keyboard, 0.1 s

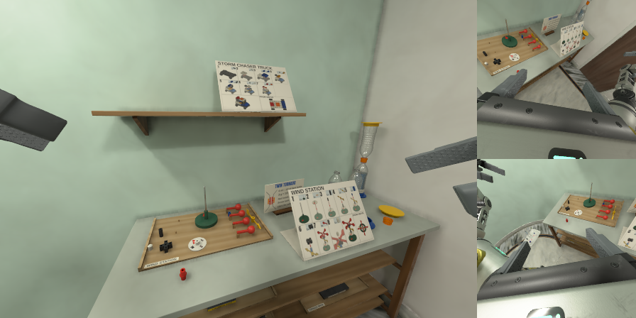R 192 51 140, -72 51 47, 56 4 82, 110. L -210 15 167, 55 58 60, 81 -18 -56, 110. Base. Head -18 14. Camera 592, 0 25 97, 100 0 0

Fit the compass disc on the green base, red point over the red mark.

L> a1 B 7 0 0.1
